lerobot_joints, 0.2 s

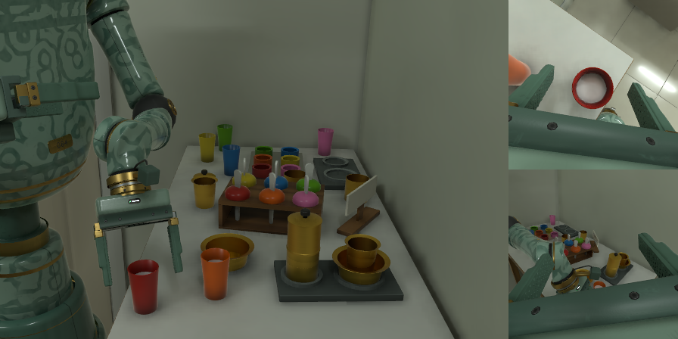R joints -9 31 19 135 -96 74 -88, 352 -190 1169, 43 90 -7, 86 -38 35, 110. L joints 33 1 -66 91 37 -84 -131, 403 -126 892, 40 -39 -83, -71 -70 -1, 96. Torso joints 420. Base. Camera 825 -706 1326, -36 86 -35, 92 39 2
{"right_j1.pos": -8.7, "right_j2.pos": 30.9, "right_j3.pos": 18.8, "right_j4.pos": 135.3, "right_j5.pos": -96.2, "right_j6.pos": 73.7, "right_j7.pos": -88.3, "right_grip.pos": 100, "left_j1.pos": 32.9, "left_j2.pos": 0.8, "left_j3.pos": -66.4, "left_j4.pos": 90.9, "left_j5.pos": 37.4, "left_j6.pos": -83.9, "left_j7.pos": -131.1, "left_grip.pos": 87, "t1.pos": 420.3, "forward.pos": 0.0, "left.pos": 0.0, "turn_left.pos": 0.0}

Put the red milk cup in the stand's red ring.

{"right_j1.pos": -8.7, "right_j2.pos": 30.9, "right_j3.pos": 18.8, "right_j4.pos": 135.3, "right_j5.pos": -96.1, "right_j6.pos": 73.7, "right_j7.pos": -88.4, "right_grip.pos": 100, "left_j1.pos": 32.8, "left_j2.pos": 0.9, "left_j3.pos": -66.7, "left_j4.pos": 90.3, "left_j5.pos": 36.9, "left_j6.pos": -83.0, "left_j7.pos": -131.4, "left_grip.pos": 86, "t1.pos": 420.3, "forward.pos": -0.1, "left.pos": 0.0, "turn_left.pos": 0.0}
